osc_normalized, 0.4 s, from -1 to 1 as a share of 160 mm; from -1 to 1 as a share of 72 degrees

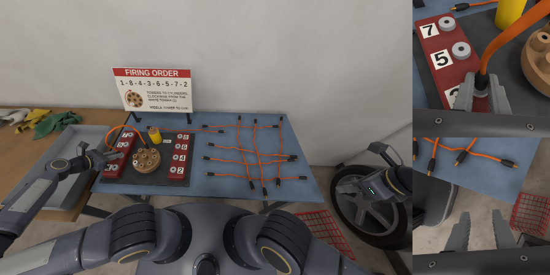R 210 -446 243, 19 8 -98, 41 -91 0, 28. L 385 482 80, 69 -40 -61, -50 -87 0, 17. Base. Head 3 53. Camera 45 5 700, 60 3 -80, 5 -100 0

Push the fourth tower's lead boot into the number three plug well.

[-0.002, -0.002, 0.000, 0.000, 0.000, 0.000, 0.49, 0.000, -0.001, -0.005, 0.000, 0.000, 0.000, 0.49, 0.000, 0.000, 0.000, 0.000, 0.000]
